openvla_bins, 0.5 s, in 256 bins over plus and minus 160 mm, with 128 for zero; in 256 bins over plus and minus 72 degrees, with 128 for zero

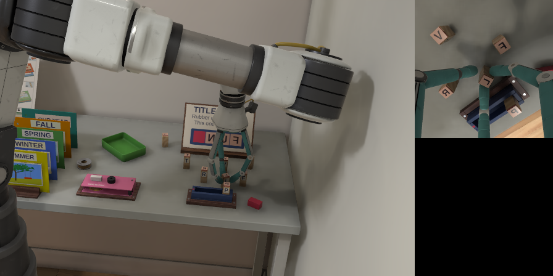R 44 98 1195, -6 88 47, 27 47 -84, 19, tips 0 -17 199, 14 8 199, -13 8 199. Base. Camera 1358, 7 -88 -47

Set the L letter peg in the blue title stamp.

128 129 127 128 130 129 48 128 126 128 133 129 129 123 129 129 128 128 128
